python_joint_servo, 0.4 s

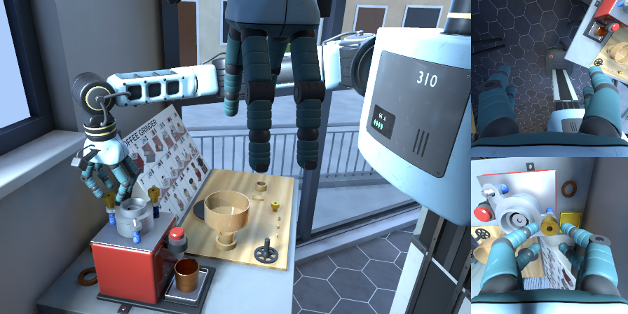R joints 77 26 -76 54 -108 95 -130, 603 -238 227, -4 -10 -99, 92 -40 0, 31, tips 19 -23 131, 19 24 131, -19 23 131, -19 -23 131. L joints 142 43 -109 107 -50 97 -29, 383 152 506, 0 0 -100, 0 -100 0, 112, tips 19 66 131, 19 -66 131, -19 -66 131, -19 66 131. Torso joints 785. Base. Camera 460 435 605, -17 -89 -42, -98 17 3
right.servo_j([1.351, 0.445, -1.322, 0.938, -1.891, 1.650, -2.262])
right.gripper.move(0.031)
right.move_thumb(0.019, -0.023, 0.131)
right.move_index(0.019, 0.024, 0.131)
right.move_middle(-0.019, 0.023, 0.131)
right.move_ring(-0.019, -0.023, 0.131)
left.servo_j([2.479, 0.745, -1.898, 1.865, -0.865, 1.696, -0.514])
left.gripper.move(0.112)
left.move_thumb(0.019, 0.066, 0.131)
left.move_index(0.019, -0.066, 0.131)
left.move_middle(-0.019, -0.066, 0.131)
left.move_ring(-0.019, 0.066, 0.131)
torso.move(0.785)
base.move(0.000, 0.000, 0.000)

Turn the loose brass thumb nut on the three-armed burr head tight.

right.servo_j([1.366, 0.461, -1.372, 0.955, -1.883, 1.574, -2.886])
right.gripper.move(0.007)
right.move_thumb(0.019, -0.016, 0.131)
right.move_index(0.019, 0.017, 0.131)
right.move_middle(-0.019, 0.015, 0.131)
right.move_ring(-0.019, -0.015, 0.131)
left.servo_j([2.479, 0.744, -1.899, 1.864, -0.865, 1.696, -0.515])
